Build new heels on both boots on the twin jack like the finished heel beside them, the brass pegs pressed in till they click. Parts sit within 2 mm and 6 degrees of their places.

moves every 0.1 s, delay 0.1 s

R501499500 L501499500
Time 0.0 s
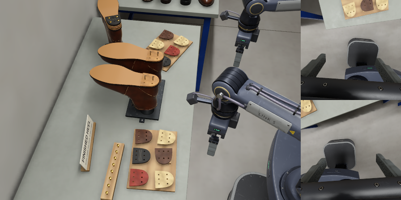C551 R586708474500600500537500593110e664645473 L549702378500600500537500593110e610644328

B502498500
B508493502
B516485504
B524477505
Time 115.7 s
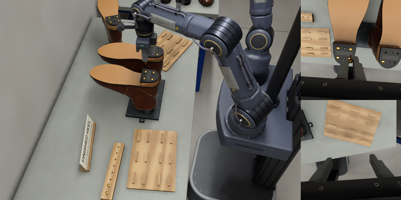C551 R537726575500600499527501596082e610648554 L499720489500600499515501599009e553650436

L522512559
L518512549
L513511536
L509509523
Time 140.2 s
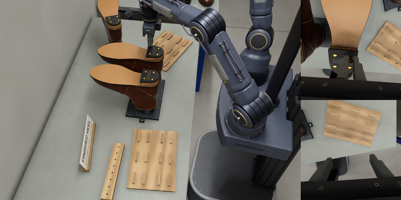C551 R537726575500600499527501596082e610648554 L501731519500600500516500599009e548661456

L501509499500500500511
hold
L501503499
hold
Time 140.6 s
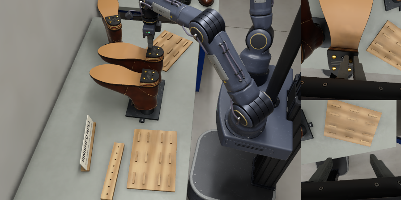C551 R537726575500600499527501596082e610648554 L501734519500600500516500599013e547661457

hold
hold
L501498498
L501494497
L501491495
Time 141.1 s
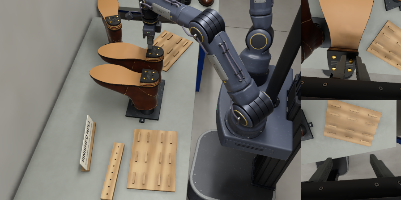C551 R537726575500600499527501596082e610648554 L501733518500600500516500599020e547661456

L501492491
L500498487
L500510490
L500519496
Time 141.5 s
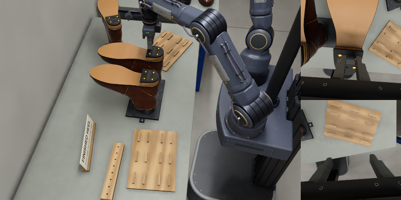C551 R537726575500600499527501596082e610648554 L501733515500600500516500599020e548659453

L501518499
L500513498
L500498498
L501485498
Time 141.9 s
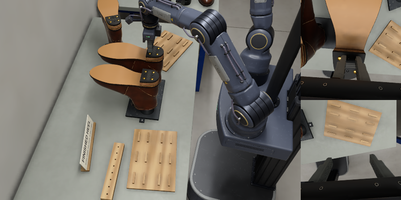C551 R537727575500600499527501596082e610648554 L501736515500600500516500599020e547660453

L505472498
L510466498500500500530
L516467497
L520469496
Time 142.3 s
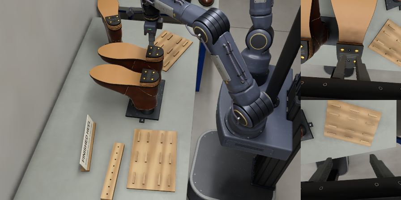C551 R537726575500600499527501596082e610648554 L505723514500600500516500599022e551656451

L524472496
L525477496
L522483497
L516488497
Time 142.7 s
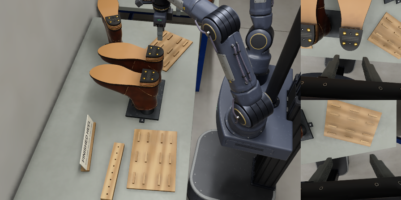C551 R537726575500600499527501596082e610648554 L514713513500600500516500599050e557651447

L509494497500500500500
hold
hold
hold
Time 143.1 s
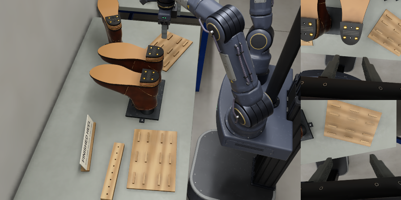C551 R537726575500600499527501596082e610648554 L516711512500600500516500599050e558650446

hold
hold
hold
hold
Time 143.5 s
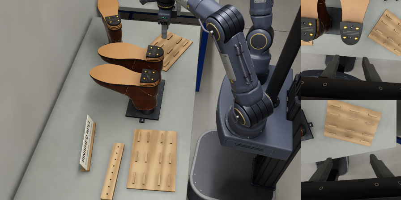C551 R537726575500600499527501596082e610648554 L516711512500600500516500599050e558650446

hold
hold
hold
hold
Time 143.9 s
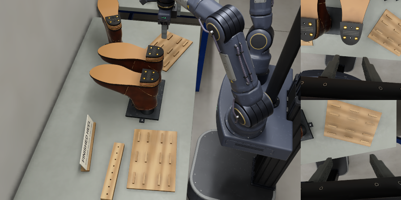C551 R537726575500600499527501596082e610648554 L516711512500600500516500599050e558650446

done
